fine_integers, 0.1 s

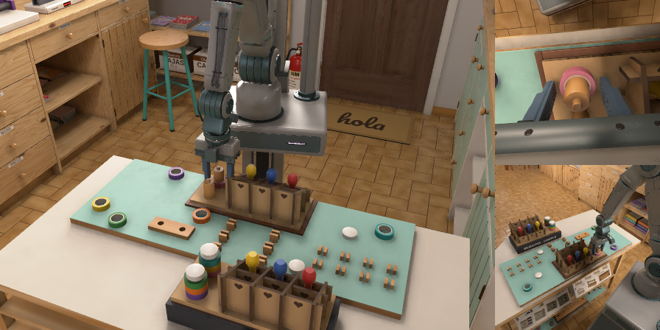R 392 -66 855, 0 0 -100, 23 97 0, 56. Base. Camera 1424 162 1592, -83 -12 -55, -14 99 0
39204,-6629,85492,-3659,-31182,42,5601,0,0,0

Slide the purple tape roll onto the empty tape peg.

39013,-6738,89385,-3667,-31204,43,5601,-2,1,2
